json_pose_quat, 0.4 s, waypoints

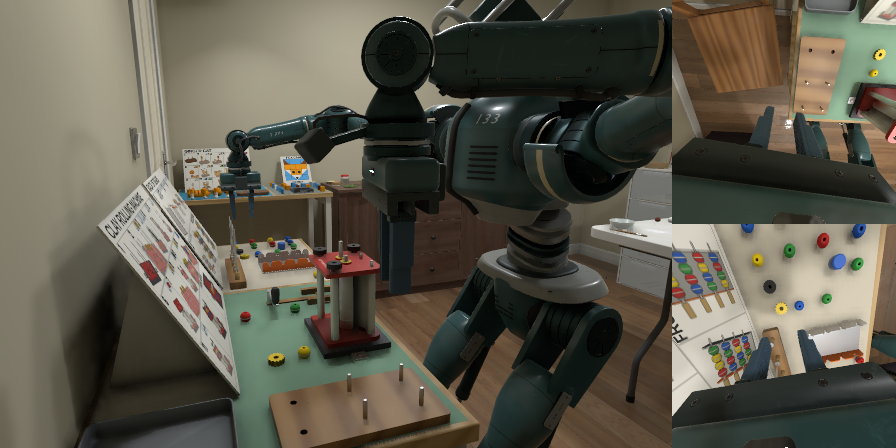R 533 -481 138, -1 0 -100, -100 1 1, 38. L 454 371 227, 0 0 -100, -17 -99 0, 29. Base. Camera 633 746 372, -29 -93 -22, -95 30 -1
{"right": {"position": [0.533, -0.481, 0.138], "rotation": [0.003, 0.705, -0.709, -0.006], "gripper": 0.038}, "left": {"position": [0.454, 0.371, 0.227], "rotation": [0.002, 0.997, -0.083, -0.002], "gripper": 0.029}, "base": [0.000, 0.000, 0.000]}

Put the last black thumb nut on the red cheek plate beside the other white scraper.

{"right": {"position": [0.543, -0.547, 0.042], "rotation": [0.004, 0.708, -0.706, -0.001]}}
